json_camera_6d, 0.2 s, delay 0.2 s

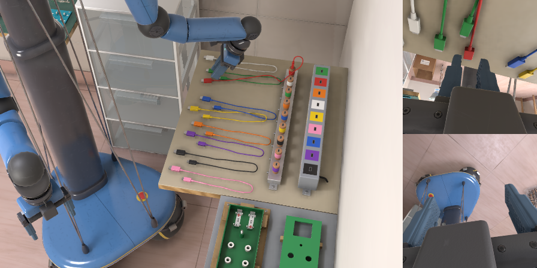R -367 215 1340, 4 63 78, -79 50 -37, 94. L 51 -216 1891, -46 54 70, -3 78 -62, 24. Base. Camera 1387, -3 -63 -78
{"right": {"position": [-0.367, 0.215, 1.340], "rotation": [0.615, 0.598, -0.514, -0.788, 0.495, -0.366], "gripper": 0.094}, "left": {"position": [0.051, -0.216, 1.891], "rotation": [0.887, 0.309, 0.343, -0.030, 0.780, -0.625], "gripper": 0.024}, "base": [0.000, 0.000, 0.000]}

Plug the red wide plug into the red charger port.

{"right": {"position": [-0.367, 0.215, 1.340], "rotation": [0.615, 0.598, -0.514, -0.788, 0.495, -0.366], "gripper": 0.094}, "left": {"position": [0.030, -0.199, 1.915], "rotation": [0.838, 0.346, 0.421, -0.004, 0.778, -0.629], "gripper": 0.023}, "base": [0.000, 0.000, 0.000]}
